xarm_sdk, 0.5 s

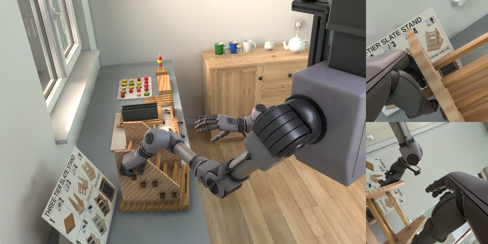R 597 -8 284, 64 57 -51, 2 66 75, 96, tips 15 -12 123, 26 105 124, 5 106 125, -16 106 122, -40 102 103. L 659 319 212, 15 -8 -99, -61 -79 -3, 32, tips 15 -23 124, 23 -70 125, 5 -70 125, -11 -40 65, -27 -38 59. Base. Camera -390 791 1083, 71 -49 -50, -59 -80 -6
right.set_servo_cartesian([597.0, -7.5, 284.4, 124.2, 24.1, 147.4])
right.set_gripper_position(850)
right.move_thumb(15.0, -12.1, 123.1)
right.move_index(25.9, 105.5, 124.4)
right.move_middle(5.0, 106.4, 125.3)
right.move_ring(-16.1, 106.2, 121.7)
right.move_little(-39.7, 102.0, 103.2)
left.set_servo_cartesian([659.3, 318.7, 211.6, -178.3, -9.5, -38.1])
left.set_gripper_position(287)
left.move_thumb(14.9, -23.0, 124.2)
left.move_index(22.6, -70.4, 125.1)
left.move_middle(5.0, -70.4, 125.0)
left.move_ring(-11.3, -40.3, 65.4)
left.move_little(-27.1, -37.8, 59.0)
base.move(0.0, 0.0, 0.0)

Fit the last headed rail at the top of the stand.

right.move_thumb(15.0, -12.0, 123.1)
right.move_index(25.9, 105.4, 124.4)
right.move_ring(-16.1, 106.2, 121.8)
left.set_servo_cartesian([625.5, 341.1, 211.5, -179.6, -7.9, -37.4])
left.set_gripper_position(285)
left.move_thumb(14.8, -23.2, 124.3)
left.move_index(22.3, -70.4, 125.1)
left.move_middle(5.0, -70.8, 125.0)
left.move_ring(-11.4, -40.2, 65.9)
left.move_little(-27.3, -37.9, 58.6)
base.move(0.1, -0.1, 0.0)
